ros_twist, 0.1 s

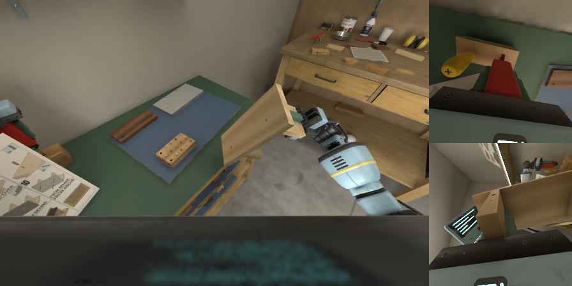R 435 -181 292, -15 89 43, 16 45 -88, 18. L 466 667 171, 0 2 -100, 70 -72 -1, 42. Base. Head 0 50. Camera 96 0 583, 64 0 -77, 0 -100 0

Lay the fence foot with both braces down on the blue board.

right_twist: {linear: {x: 0.000, y: 0.000, z: 0.000}, angular: {x: 0.00, y: 0.00, z: 0.00}}
right_gripper: {position: 0.000}
left_twist: {linear: {x: 0.000, y: 0.000, z: -0.021}, angular: {x: 0.00, y: 0.00, z: 0.00}}
left_gripper: {position: 0.064}
cmd_vel: {linear: {x: 0.000, y: 0.000}, angular: {z: 0.00}}
head: {pan: 0.00, tilt: 0.00}
